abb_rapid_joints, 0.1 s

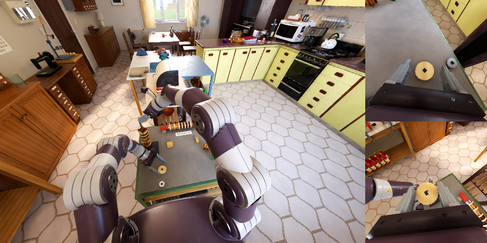R joints -18 16 27 70 -130 -45 -79, 540 98 393, 27 66 -70, 93 -38 0, 56. L joints 1 44 55 53 -137 -64 -153, 403 58 59, -36 -62 -70, -87 50 0, 74. Torso joints 718. Base. Camera 23 -15 837, 69 -14 -71, -19 -98 0
T_ROB_R: MoveAbsJ [-18.3,16.1,27.2,69.9,-130.3,-45.5,-79.1], vmax, fine, tool0;
T_ROB_R: g_MoveTo 56.5;
T_ROB_L: MoveAbsJ [1.0,44.0,54.6,53.1,-136.7,-64.0,-153.0], vmax, fine, tool0;
T_ROB_L: g_MoveTo 74.1;
Set_torso [717.9];
Set_base [0.0,0.0,0.0];

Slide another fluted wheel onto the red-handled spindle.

T_ROB_R: MoveAbsJ [-18.6,17.0,26.7,69.0,-130.6,-45.5,-78.5], vmax, fine, tool0;
T_ROB_R: g_MoveTo 50.4;
Set_base [0.1,-0.1,0.0];
